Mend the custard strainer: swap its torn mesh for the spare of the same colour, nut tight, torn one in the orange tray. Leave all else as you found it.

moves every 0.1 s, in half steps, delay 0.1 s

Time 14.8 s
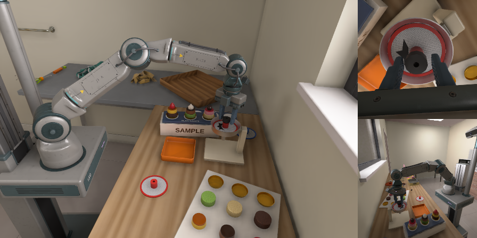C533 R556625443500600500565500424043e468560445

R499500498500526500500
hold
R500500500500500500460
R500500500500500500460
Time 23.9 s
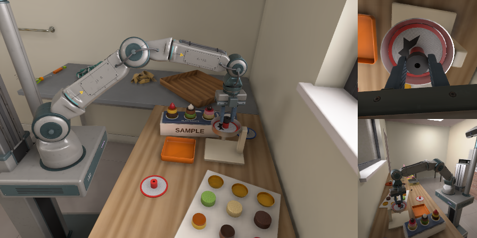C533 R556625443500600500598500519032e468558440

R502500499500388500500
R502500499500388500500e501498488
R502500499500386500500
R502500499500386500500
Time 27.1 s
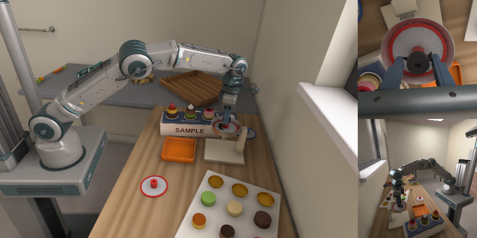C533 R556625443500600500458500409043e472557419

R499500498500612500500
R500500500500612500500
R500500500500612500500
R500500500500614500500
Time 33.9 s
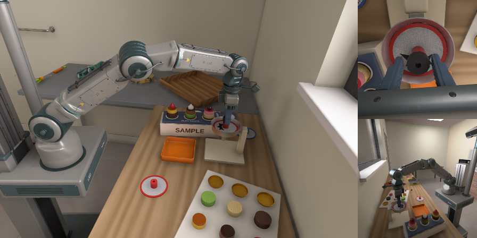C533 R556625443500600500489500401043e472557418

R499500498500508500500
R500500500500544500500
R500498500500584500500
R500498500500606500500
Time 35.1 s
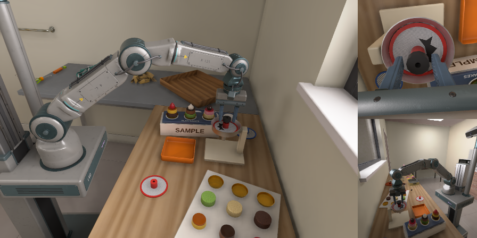C533 R556624443500600500401500516043e470556426

R500500500500610500500
R500500500500610500500
R499500498500610500500
R499500498500610500500
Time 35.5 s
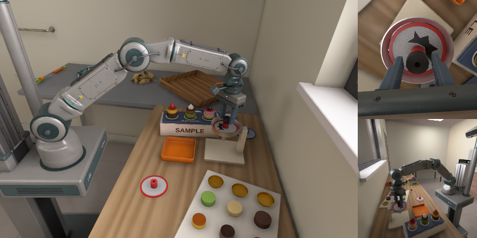C533 R556624443500600500452500587043e469556431

R500500500500610500500
R500500500500610500500
R500500500500610500500
R500500500500610500500
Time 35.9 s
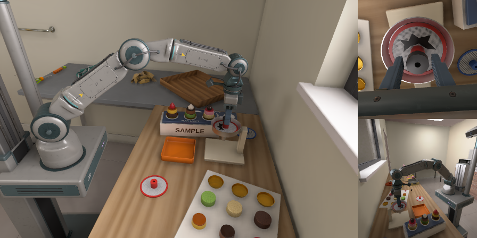C533 R556624443500600500520500598043e469557435

R500500500500610500500
R500498500500610500500
R500498500502610499500
R499500498500610500500
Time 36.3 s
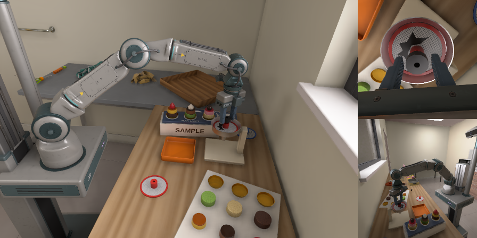C533 R556624443500600500589500545043e469558439

R499500498500610500500
R500500500499610498500
R500500500499604498500
R500500500500566500500
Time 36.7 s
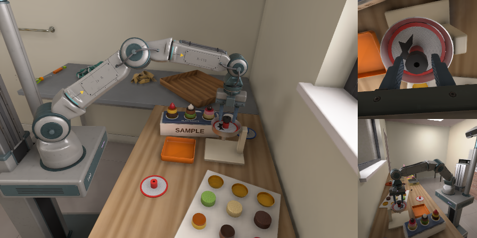C533 R556624443500600500594500467043e468559442

R500500500500524500500
R499500498500504500500
R500500500500500500460
R500500500500500500460
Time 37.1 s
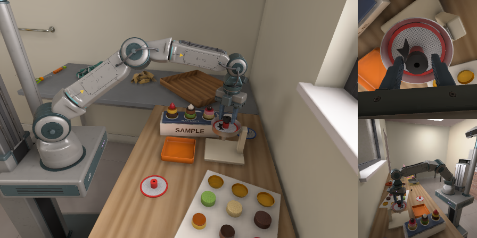C533 R556624443500600500580500440043e468559444

R502500499500500500468
hold
R502500499500492500500
R502500499500454500500e500500500
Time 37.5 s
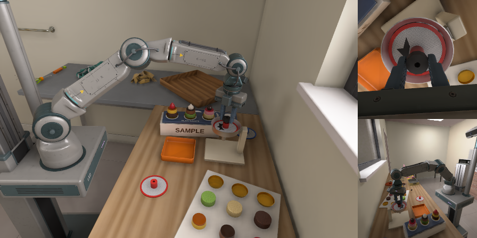C533 R556624443500600500581500441032e468560444

R500500500500414500500
R500500500500394500500
R500500500500390500500
R500500500500390500500
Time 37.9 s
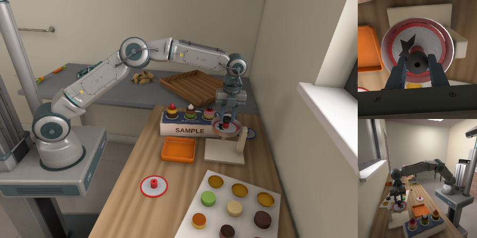C533 R556624443500600500599500488032e468559442

R500500500500390500500
R500500500500390500500
R500500500500390500500
R500500500500388500500
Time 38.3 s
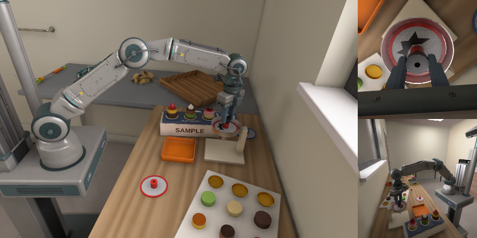C533 R556624443500600500571500570032e469557438

R500500500500388500500
R500500500500390500500
R500500500500390500500
R500502500500390500500
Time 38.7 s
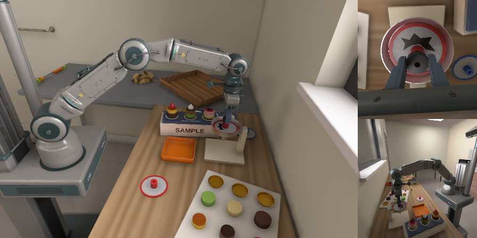C533 R556624443500600500498500600032e469556433

R500502500500390500500
R500502500500390500500
R500502500500390500500
R500502500500390500500
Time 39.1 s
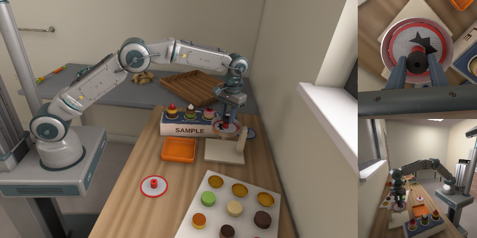C533 R556624443500600500426500568032e470556429

R500502500500390500500
R500502500500390500500
R500502500500390500500e501500488
R500502500500390500500
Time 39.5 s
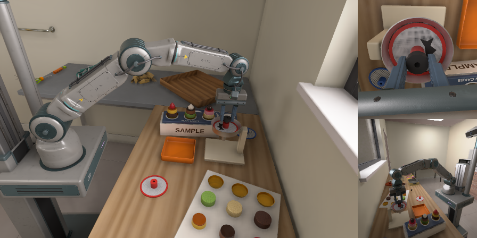C533 R556624443500600500400500504032e471556425

R500502500500390500500
R500502500500390500500
R500502500500390500500
R500502500500390500500
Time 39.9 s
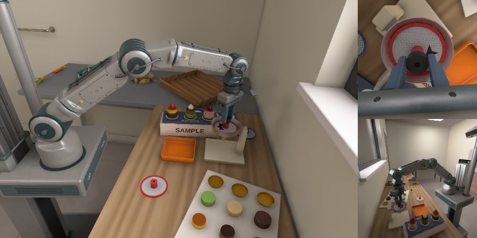C533 R556624443500600500435500424032e471556422

R500500500500396500500
R500496500500434500500
R500492500
R500492500502496499500
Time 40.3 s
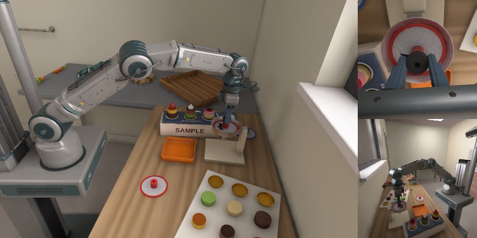C533 R556624443500600500488500401032e472557418

hold
R500500500500500500500
hold
hold
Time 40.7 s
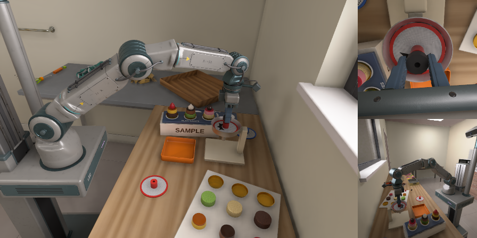C533 R556623443500600500489500401032e472557418

hold
R500480500500502500500
R496462495500504500500
R468470472500510500500
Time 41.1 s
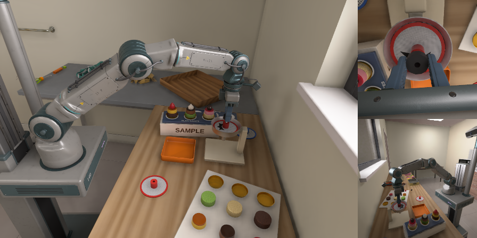C533 R556620443500600500488500401032e472557418

R439492446500516500500
R423508429500516500500
R420518428500516500500
R421524430501516502500
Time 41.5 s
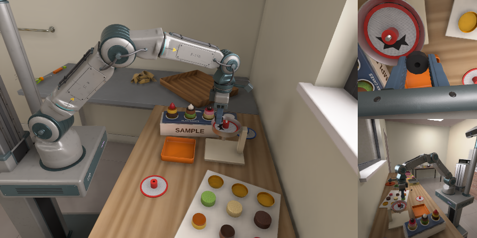C533 R543619432501600500478500402032e462545412

R420524428501516502500
R420528428500516500500
R424536431500518500500
R429548437501518502500
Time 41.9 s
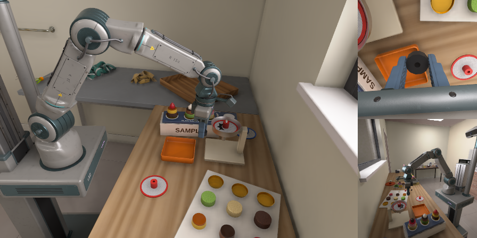C533 R529624419501600500468500405032e448534405

R438562442499520503500
R452580455498520501500
R467594471500518500500
R484602488500516500500e539526498
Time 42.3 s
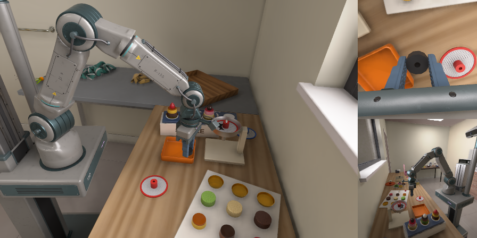C533 R516637407500600500455500411032e442531402

R496604495500516500500
R499590503500514500500
R500570500500510500500
R499546498
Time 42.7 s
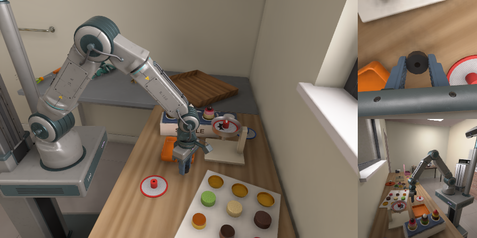C533 R514660405500600500444500417032e452538401

R500530500
R500514500
hold
hold
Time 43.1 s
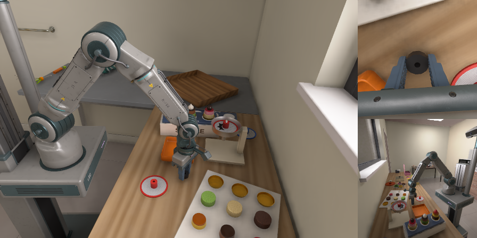C533 R514666405500600500443500418032e456541401

R500502500500500500514
hold
hold
hold
R500486500
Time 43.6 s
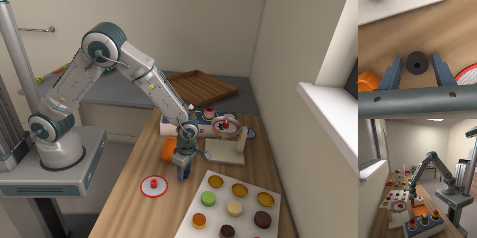C533 R514666405500600500443500418046e456541401

R500466500499500498500
R502440499494500492500
R504414498488500483500
R509398500483498477500
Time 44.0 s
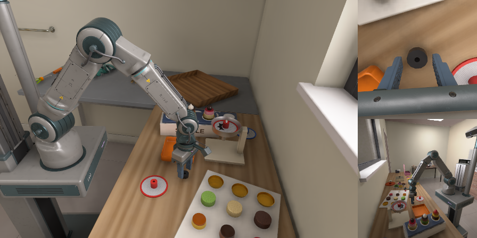C533 R514659405502600499443500418046e452538402

R516394506482498473500
R529402520482498473500
R544414540481498471500
R557428556480498469500
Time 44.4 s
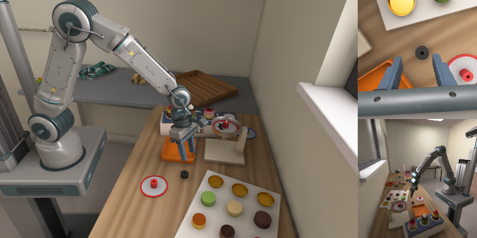C533 R517638406521597486444501417046e436527410

R565440568481498471500
R569452572482500473500
R570460574482500473500
R570464576482498473500
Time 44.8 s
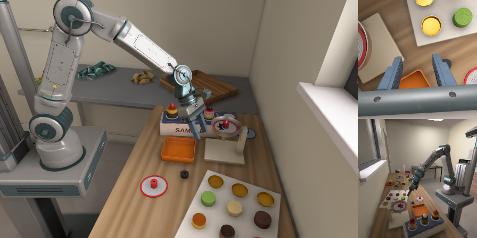C533 R530624420541588474445501417046e434526420

R570464576482498475500
R570468576482498475500
R568470575483498472500
R555486561485498476500
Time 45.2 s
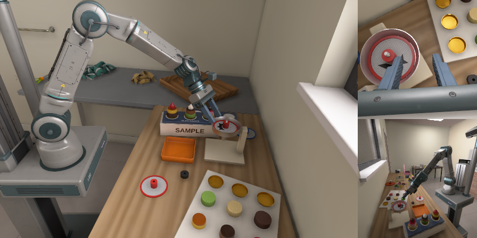C533 R545617436556574464446500416046e440531432

R533508536488498481500
R515520513492500486500
hold
hold
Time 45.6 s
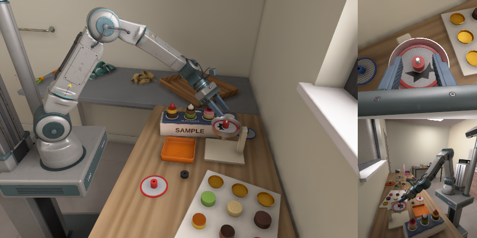C533 R553617445566562458446500416046e444536441

hold
hold
hold
R510512493
R519526488
